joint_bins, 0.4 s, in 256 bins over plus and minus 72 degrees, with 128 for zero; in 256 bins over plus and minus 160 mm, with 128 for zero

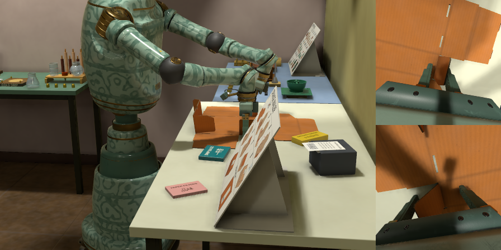R joints 67 24 -73 68 92 -102 65, 559 -181 17, 1 -4 -100, -14 99 -4, 100. L joints 72 3 -67 44 112 -121 87, 534 71 51, -31 -5 -95, -15 99 0, 30. Torso joints 318. Base. Camera 855 -2000 610, -26 92 -29, 96 27 -2

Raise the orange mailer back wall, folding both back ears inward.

128 128 128 128 128 128 128 231 128 128 128 127 128 128 128 68 128 128 128 128
